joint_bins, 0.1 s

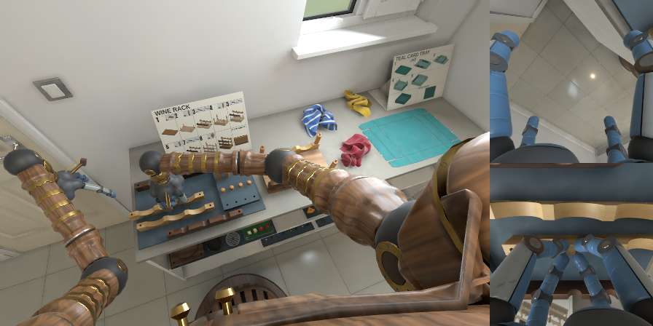R joints 7 47 -83 81 46 -89 26, 573 142 62, -1 -1 -100, 70 72 -1, 17, tips 0 -19 179, 19 0 180, 0 18 178, -18 0 179. L joints 17 22 8 91 -3 -113 64, 638 481 124, 0 0 -100, 0 -100 0, 195, tips 0 110 179, 110 0 179, 0 -110 179, -110 0 179. Torso joints 549. Base. Head -18 56. Camera 105 -19 941, 53 -17 -83, -30 -95 0

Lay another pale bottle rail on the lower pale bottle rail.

128 129 129 130 129 126 129 49 128 122 128 134 128 128 128 133 128 122 128 128 128 128 128 128 128 128 128 255 128 128 128 128 128 128 128 128 128 128 128 128 128 128 128 128 128 128
